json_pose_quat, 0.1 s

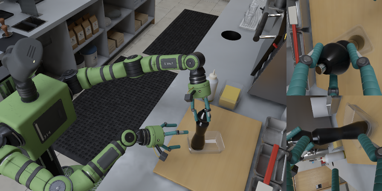R 616 206 156, 67 69 -27, 19 -52 -83, 88. L 678 293 211, 42 -34 -84, -87 -41 -27, 50. Camera 790 -414 966, -35 64 -69, 88 48 -1
{"right": {"position": [0.616, 0.206, 0.156], "rotation": [0.480, -0.792, 0.102, -0.364], "gripper": 0.088}, "left": {"position": [0.678, 0.293, 0.211], "rotation": [0.022, 0.792, -0.542, 0.280], "gripper": 0.050}}

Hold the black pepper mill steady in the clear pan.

{"right": {"position": [0.620, 0.212, 0.152], "rotation": [0.482, -0.789, 0.101, -0.366]}, "left": {"position": [0.678, 0.293, 0.212], "gripper": 0.040}}
